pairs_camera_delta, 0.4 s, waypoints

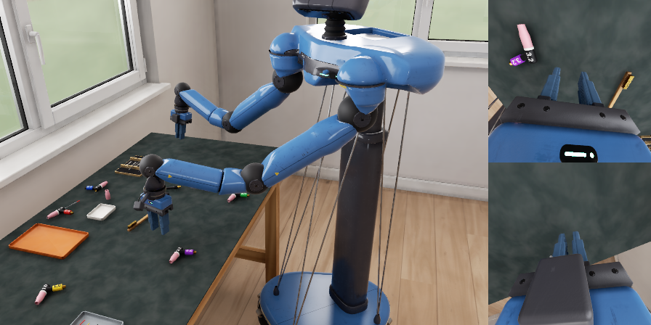R -308 -128 2170, -11 91 39, -82 -30 49, 14. L -275 213 1476, 3 90 44, -82 -23 52, 37. Base. Camera 897, -3 -90 -44

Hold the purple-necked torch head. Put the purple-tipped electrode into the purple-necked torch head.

R: position x=+0 y=+0 z=+0 rotation rx=+0.0 ry=+0.0 rz=+0.1 | L: position x=+0 y=+0 z=+0 | base forward=+3 left=-37 turn_left=+8.6
